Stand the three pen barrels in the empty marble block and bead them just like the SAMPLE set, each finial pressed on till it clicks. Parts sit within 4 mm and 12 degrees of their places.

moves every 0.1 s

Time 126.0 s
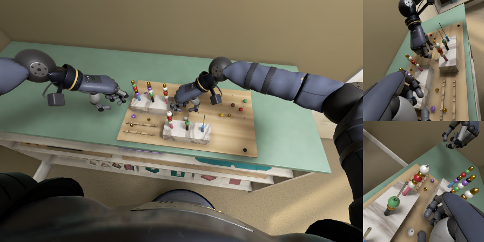C560 R504639340500600492400500500015t517526606i517568607m506543574r490540566l479539560e591575302 L444615330503600494411500454011t517472607i517435608m506456574r490460566l478461559e365551269 E508560

R500524499501488500500
R500515499501492500500
R501508500
R500503500500499500500
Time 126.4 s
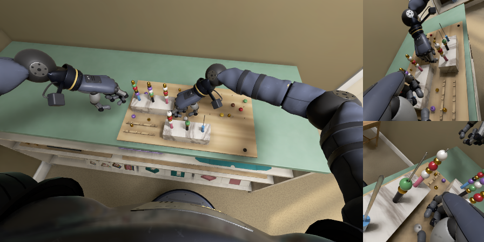C560 R504647340501600493401500487015t517526606i517568607m506543574r490540566l479539560e587580302 L444615330503600494411500454011t517472607i517435608m506456574r490460566l478461559e365551269 E508560

R500500500
hold
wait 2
R500504500
R500509500500500499500
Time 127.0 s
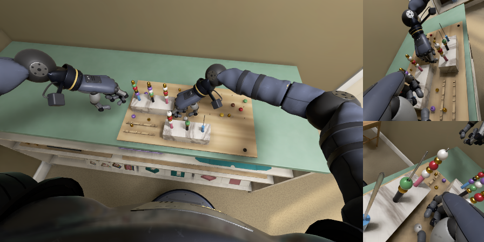C560 R504648340501600493401500487015t517526606i517568607m506543574r490540566l479539560e587581302 L444615330503600494411500454011t517472607i517435608m506456574r490460566l478461559e365551269 E508560

R500511500
R500511500t500504500i500496500
R500509500t501505500
R500507500i501495500
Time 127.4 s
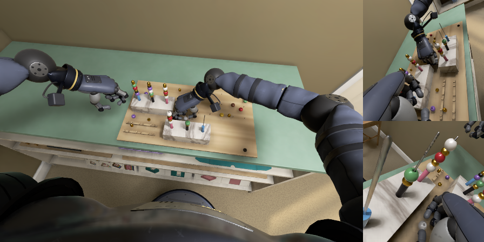C560 R504652340502600493401501487010t517529606i517565608m506543574r490540566l479539560e585583302 L444615330503600494411500454011t517472607i517435608m506456574r490460566l478461559e365551269 E508560

R500504500i500495500e499499501
Rt500501500i501495500
Rt500502500i501495500
Rt500499500i500499500
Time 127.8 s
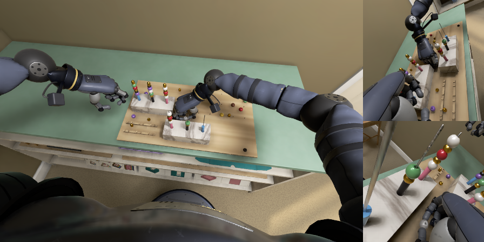C560 R504653341502600493401501487006t518531606i518560608m506543574r490540566l479539560e585583302 L444615330503600494411500454011t517472607i517435608m506456574r490460566l478461559e365551269 E508560

Rt500501499i500498499m500500499r500500499l500500499
Rt500504498i500496497m500500497r500500497l500500497
Rt501506498i501495497l501500497
R500493500m500500497r500500497
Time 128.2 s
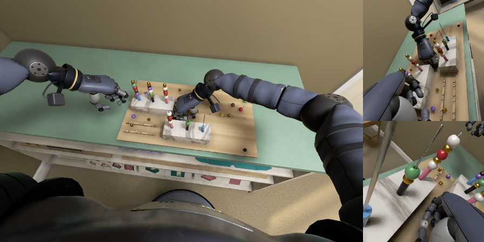C560 R504653341502600493401501487004t518532606i518559607m506543572r490540564l479539557e585583302 L444615330503600494411500454011t517472607i517435608m506456574r490460566l478461559e365551269 E508560

R500486500t500505498i501494498m500500497r500500497l501501497
R500483500500503500500m500500497
R501483500500507500500t500505498i501493497m500500497r500500497l500500498
R501480500500512500500m500500497r500500497l500500498
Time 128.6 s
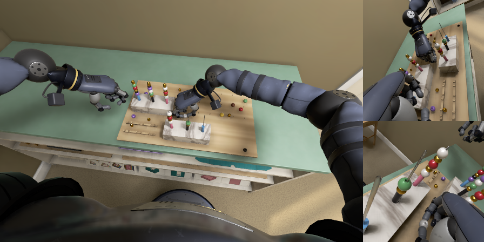C560 R504648340501600493400501490004t518533606i518559608m507543569r490540561l479540555e588580302 L444615330503600494411500454011t517472607i517435608m506456574r490460566l478461559e365551269 E508560

R500475499500516500500
R501471496500518500500m500500497r500501498l500501498e519476498
R502470493500518501500e519473498
R502475492500518501500e517476497
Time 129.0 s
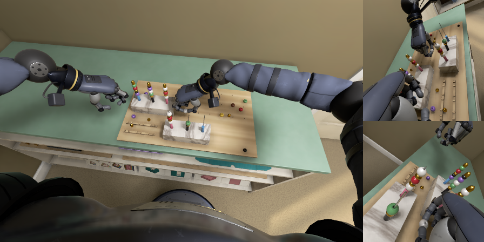C560 R504635339499600493402500518004t518533606i518559608m507543565r490541558l479540552e596570301 L444615330503600494411500454011t517472607i517435608m506456574r490460566l478461559e365551269 E508560

R502482492500518500500m500501498r499501499l500501499e513481497
R502483490499518500500e512484496
R503481488499518500500
R503480486500518500500m500501500r500501499
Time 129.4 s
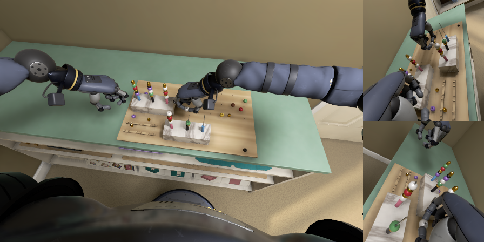C560 R505627335497600494410500543004t518533606i518559608m507544563r490541557l478541551e601563300 L444615330503600494411500454011t517472607i517435608m506456574r490460566l478461559e365551269 E508560

R503479485500519500500
R503479485499519500500
R504479486499518500500
R503480487500517500500
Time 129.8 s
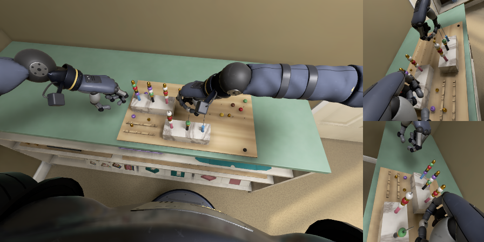C560 R507618329495600495425500566004t518533606i518559608m507545563r490542556l478541551e605559297 L444615330503600494411500454011t517472607i517435608m506456574r490460566l478461559e365551269 E508560

R503482488500516500500
R502486491500512500500
R501491494500508500500
R500496497
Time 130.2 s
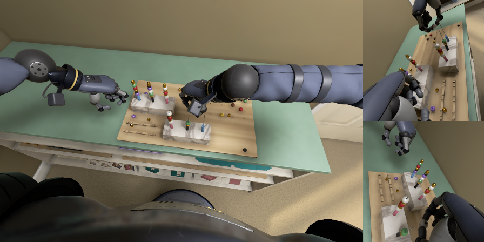C560 R508612325494600496439499579004t518533606i518559608m507545563r490542556l478541551e606558297 L444615330503600494411500454011t517472607i517435608m506456574r490460566l478461559e365551269 E508560

hold
hold
R498504496
R497508493
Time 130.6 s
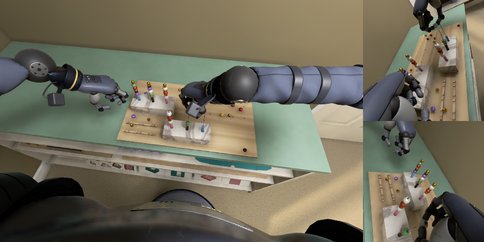C560 R507613323494600496439500579004t518533606i518559608m507545563r490542556l478541551e606559297 L444615330503600494411500454011t517472607i517435608m506456574r490460566l478461559e365551269 E508560

R498509494e498502501
R499508498
R500507500500500499500
R500508500
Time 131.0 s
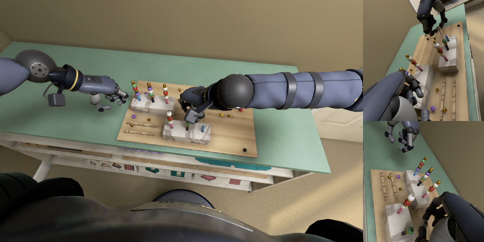C560 R507616323495600496439500579004t518533606i518559608m507545563r490542556l478541551e605560298 L444615330503600494411500454011t517472607i517435608m506456574r490460566l478461559e365551269 E508560

R499514500
R499521499
R499522499
R499519500
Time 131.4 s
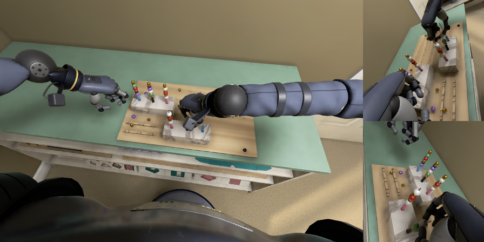C560 R506625322495600496439500579004t518533606i518559608m507545563r490542556l478541551e604565297 L444615330503600494411500454011t517472607i517435608m506456574r490460566l478461559e365551269 E508560

R499511500
hold
hold
Rt500503498i501494497r500501500 L502497506t500503500i500497500
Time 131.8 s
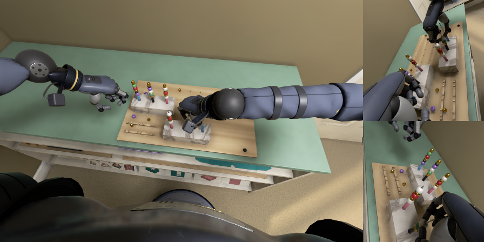C560 R506627322495600496439500579004t518533606i518559608m507545563r490542556l478541551e604567297 L444615331503600494411500454011t517472607i517435608m506456574r490460566l478461559e365551269 E508560

Rt500501499i500498499 L505494515500501500500
Rt500499500i500501500r500499500 L509490526500502500500t500502500
R501500501t500498500i500502500r500499500 L512487535500503500500
R502497502t500496501i500503499 L514485541500503500500
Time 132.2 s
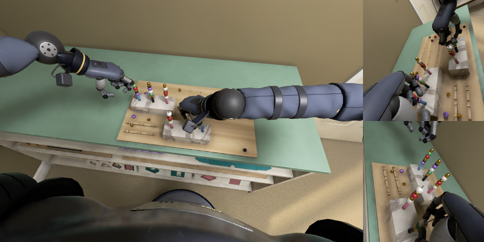C560 R506626322495600496439500579007t518532606i518561608m507545563r490542556l478541551e604567297 L447611341503600494410500456015t517474607i517432608m506456574r490460566l478461559e369547280 E508560

R504494503t500495500i500504499 L515485544500503500500
R505491504t499496500i499505500m500499505r500500503l500500503 L516492545500504500500e525490541
R506488504t499498500m500500506r500499504l500499503 L515504543500504500500e527494539
R507482502t499500500m500500506r500499507l500499504 L512522535501503500500e524503532
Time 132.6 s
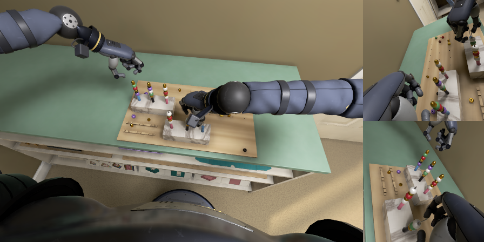C560 R508622324495600496439500579014t517527606i517567608m507545568r490541560l478541554e605564296 L454609362502600493407500462015t517474607i517432608m506456574r490460566l478461559e380543297 E508560

R511476499500499500500m500500505l501499504 L508537526501502500500e519513524
R524476495500497500500m500499505r500500504l500500503 L505542517501503500500e516518519
R539478493500496500500l500500502e536478469 L504541512501503500500e514520515
R548480491500496501500r500500502l500500502e540478459 L505539510501503500500e514520513
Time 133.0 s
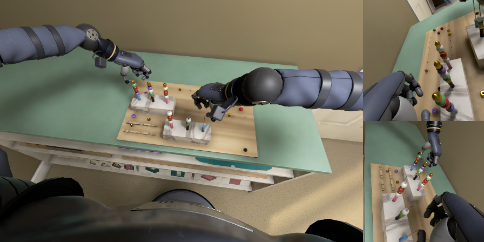C560 R519612322495600496436500577013t517527606i517567608m507544573r490541565l478540557e616556289 L457625369502600493406500466015t517474607i517432608m506456574r490460566l478461559e388549307 E508560

R551483490499496500500 L505539511501503500500e515522513
R552488490499495500500 L504540510500502500500e517524514
R552493491499495500500l500499501 L502537510500502500500e516523511
R552500491499496500500 L501529508501502500500e513519508
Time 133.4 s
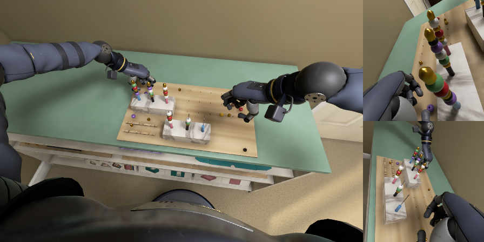C560 R541607318495600495431500573013t517527606i517567608m507544574r490541566l478540559e631551266 L458642373502600493405500470015t517474607i517432608m506456574r490460566l478461559e395560312 E508560

R552507491500496500500l501499501 L502519505
R549514491500497499500l501500500 L501510502
R544516492500497499500 L501503501500500500500
R532514494
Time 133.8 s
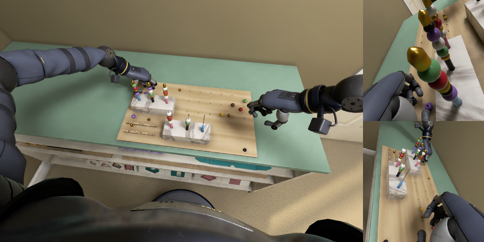C560 R564613314496600495428500569013t517527606i517567608m507544574r490541566l479539560e638553246 L459647375502600493404500471015t517474607i517432608m506456574r490460566l478461559e397564314 E508560

R521510497499498500500
R510505499
hold
hold
hold
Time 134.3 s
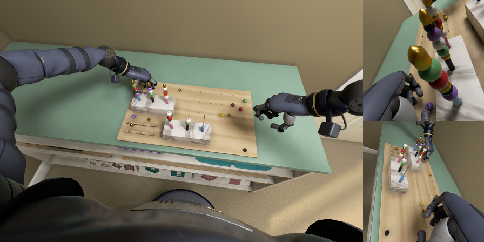C560 R567615314496600494427501568013t517527606i517567608m507544574r490541566l479539560e638553241 L459647375502600493404500470015t517474607i517432608m506456574r490460566l478461559e398564314 E508560

L500504499
L500509499
L500511500
L500510500t500496500i500505500
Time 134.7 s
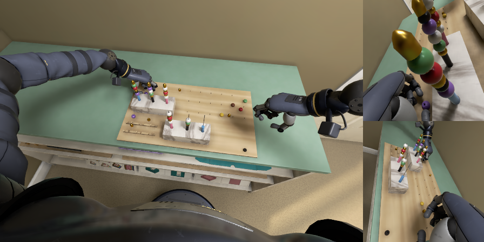C560 R567615314496600494427501568013t517527606i517567608m507544574r490541566l479539560e638553241 L459651375502600493404500470015t517474607i517432608m506456574r490460566l478461559e398566314 E508560

L499509500t500495500
L500508500i500506500
L500504500i501506500
Lt500499500i501506500
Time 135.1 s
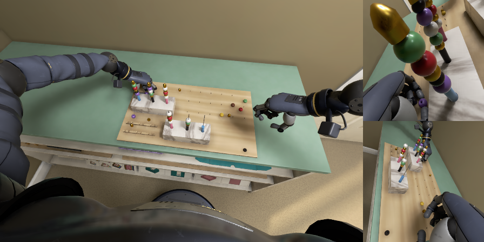C560 R567615314496600494427501568013t517527606i517567608m507544574r490541566l479539560e638553241 L459653375502600493404500470006t517469607i518439609m506457574r490460566l478461559e399568314 E508560

Lt500498500i501506500
Lt500501499i500502498
Lt500498498i500503497m500500499r500500499l501500499
L500501500t501495497i501505496m500500497r500500497l501500497
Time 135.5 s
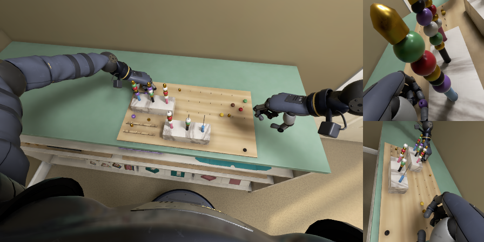C560 R567615314496600494427501568013t517527606i517567608m507544574r490541566l479539560e638553241 L459653375502600493404500470005t517469606i518442607m506456573r490460565l479461559e399568314 E508560

L500499500
L501493500t500494498i501506498m500500497r500500497l501500497
L501486499m500500497r500500497
L502479497i501507497m500500497l500500498
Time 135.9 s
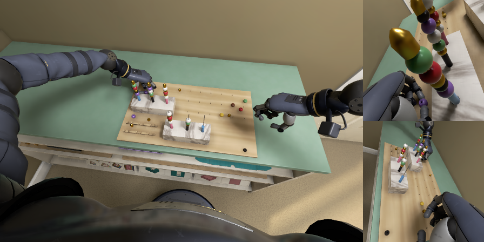C560 R567615314496600494427501568013t517527606i517567608m507544574r490541566l479539560e638553241 L459650375502600493404500471003t518467606i518441608m506456569r491460561l480461555e398566314 E508560

L503474496m500500497r500500497l500500498e492481497
L506466493e491475497
L509458491m500500497r499499497l500499498e491473497
L509453489e490471495
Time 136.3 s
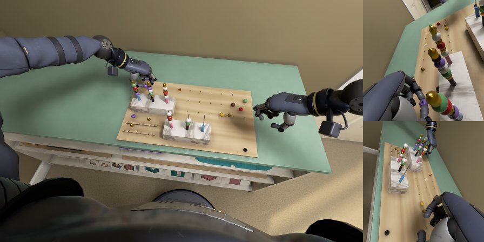C560 R567614314496600494427501568013t517527606i517567608m507544574r490541566l479539560e638553241 L462633371502600493404500470003t518467606i518441609m506456566r490459558l479460553e394556312 E508560

L510450489m500500497
L511451487m500499498r500499499l500499499
L514453484
L520460479500499500500
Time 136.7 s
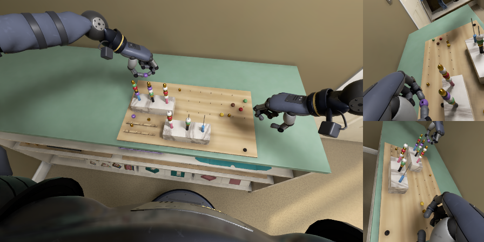C560 R567615314496600494427501568013t517527606i517567608m507544574r490541566l479539560e639553241 L467613365502600494405500470004t518467606i518441609m506455563r490458557l478459551e390545309 E508560

L526469472500497500500m500499499r500499499l500499499e498474494
L531482466499493500500
L534493463499490500500
L535502462499490500500e509485504
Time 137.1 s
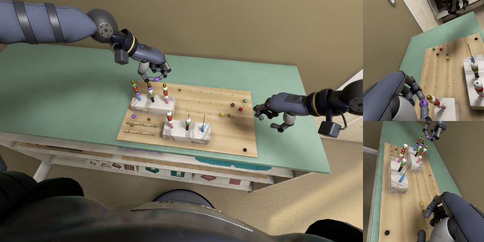C560 R567615314496600494427501568013t517527606i517567608m507544574r490541566l479539560e638553241 L481606350502600494408500460004t518467607i518441609m506455562r490458556l478458551e391534308 E508560

L535506462500490499500e512493508
L535507461500490499500e513499511
L534507462500490499500e519503515
L533507464500491500500
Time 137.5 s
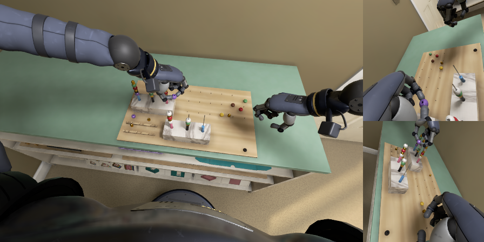C560 R567615314496600494427501568013t517527606i517567608m507544574r490541566l479539560e639553241 L496610334504600494415500447004t518467606i518441609m506455562r490458556l478458551e397533312 E508560

L530505468500491500500
L523504476500493499500
L515503484500496499500
L506502492499498500500
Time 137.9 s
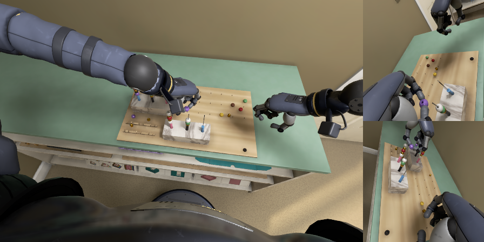C560 R567615314496600494427501568013t517527606i517567608m507544574r490541566l479539560e638553241 L505611324504600495420500441004t518467607i518441609m506455562r490458556l478458551e406537319 E508560

hold
hold
L503503499
L506506497
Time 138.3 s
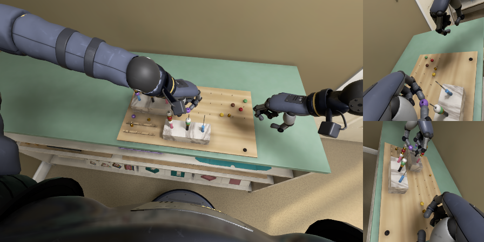C560 R567615314496600494427501568013t517527606i517567608m507544574r490541566l479539560e638553241 L506612324504600494420500440004t518467607i518441609m506455562r490458556l478458551e407537319 E508560

L505507497
L502507498
L500507499
L499506500
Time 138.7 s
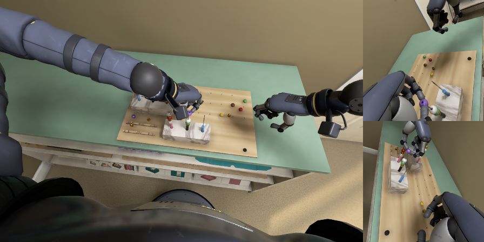C560 R567615314496600494427501568013t517527606i517567608m507544574r490541566l479539560e638553241 L506615323504600494420500440004t518467607i518441609m506455562r490458556l478458551e409540321 E508560

L499508500
L499512499
L499514499e501508502
L498514500e500509501
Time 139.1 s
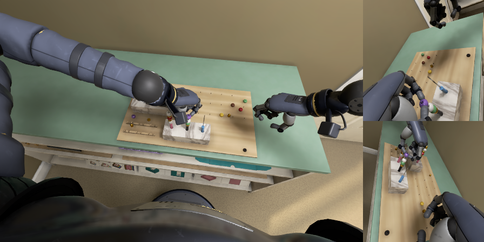C560 R567615314496600494427501568013t517527606i517567608m507544574r490541566l479539560e638553241 L506621323504600494420500440004t518467607i518441609m506455562r490458556l478458551e409544321 E508560

L499509500e501505501
L499503500e500502500
hold
hold
